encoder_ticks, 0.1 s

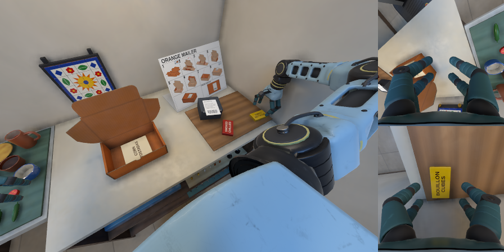R joints 50 107 -80 74 111 -67 -20, 246 -692 80, 0 1 -100, 96 -29 0, 76, tips 19 -46 131, 19 46 131, -19 46 131, -19 -46 131. L joints 101 66 -96 102 107 -84 -94, 470 259 202, 0 -26 -97, 64 74 -20, 30, tips 19 23 131, 19 -23 131, -19 -23 131, -19 23 131. Torso joints 736. Base. Head -40 52. Camera 110 -50 579, 47 -39 -79, -64 -77 0
2613,3270,1143,2895,3307,1291,1824,76,19,-46,131,19,46,131,-19,46,131,-19,-46,131,3196,2797,955,3210,3268,1095,978,30,19,23,131,19,-23,131,-19,-23,131,-19,23,131,736,0,0,2048,1594,2639

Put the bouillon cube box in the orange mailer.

2606,3254,1121,2889,3309,1323,1824,75,19,-46,131,19,46,131,-19,46,131,-19,-46,131,3196,2797,955,3211,3268,1094,979,30,19,23,131,19,-23,132,-19,-23,132,-19,23,131,736,0,0,2048,1594,2639
